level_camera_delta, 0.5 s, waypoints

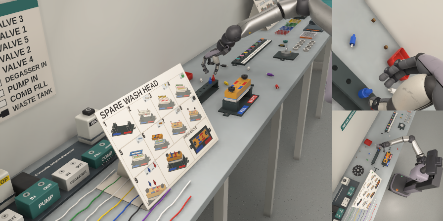R 166 613 1559, 0 100 0, -85 0 52, 26, tips 13 20 104, 20 59 105, 5 59 105, -8 34 55. Base. Camera 711, -2 45 89, 100 5 0

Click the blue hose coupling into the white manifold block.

R498537499500500500501t500500500i500500500m500500500r500500500 B500500500
